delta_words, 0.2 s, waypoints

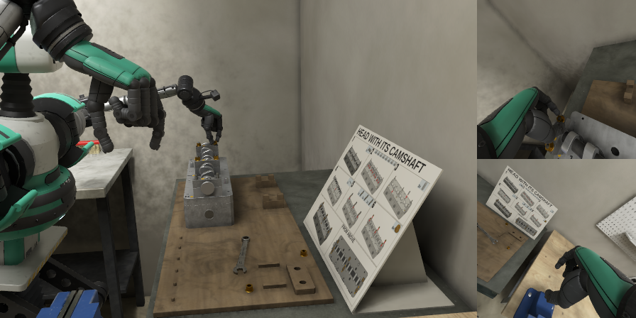R -151 126 590, 0 100 0, 100 0 7, 30, tips 15 16 125, 15 78 126, 6 44 74, -10 40 66, -22 39 59. L -98 327 1504, 4 100 3, -54 5 -84, 7, tips 15 -31 124, 16 -62 125, 7 -45 64, -10 -41 58, -22 -41 52. Base. Camera 1341, -1 26 97, 100 5 0

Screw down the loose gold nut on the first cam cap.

R right 1 open 1t500500500m500500500r500500500l500500500 L right 0 ccw 30 close 1t500499500i500501501m500501503r500500502l500500501 B500500500
